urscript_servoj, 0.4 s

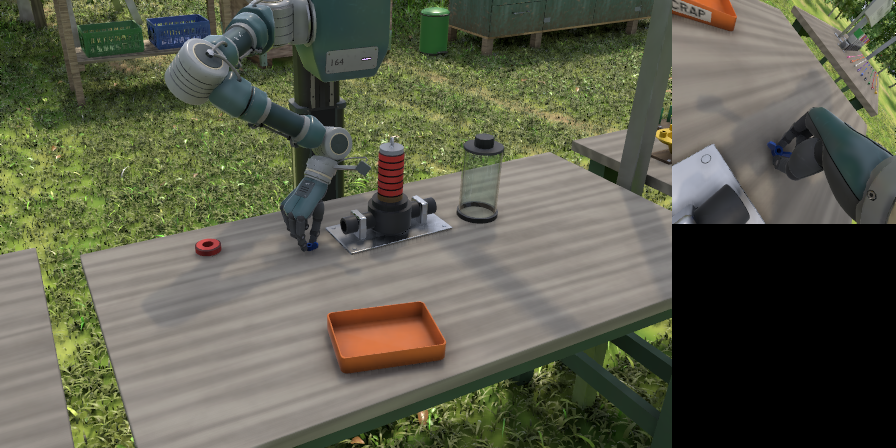R joints 87 44 -130 124 -137 91 -25, 403 -210 15, 1 0 -100, 50 -87 0, 6, tips 15 30 124, 16 58 126, 6 45 63, -10 42 56, -22 41 51. Torso joints 675. Base. Camera 1605 -613 738, -82 32 -47, 37 93 -1
servoj([1.5144, 0.7689, -2.2624, 2.1655, -2.3892, 1.5894, -0.4436])
rq_move(238)
set_thumb([0.015, 0.030, 0.124])
set_index([0.016, 0.058, 0.126])
set_middle([0.006, 0.045, 0.063])
set_ring([-0.010, 0.042, 0.056])
set_little([-0.022, 0.041, 0.051])
set_torso([0.675])
set_base([0.000, 0.000, 0.0000])

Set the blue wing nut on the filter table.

servoj([1.5182, 0.7699, -2.2607, 2.1689, -2.3849, 1.5909, -0.4452])
rq_move(225)
set_thumb([0.014, 0.027, 0.125])
set_index([0.015, 0.062, 0.126])
set_ring([-0.011, 0.042, 0.056])
set_little([-0.021, 0.041, 0.051])
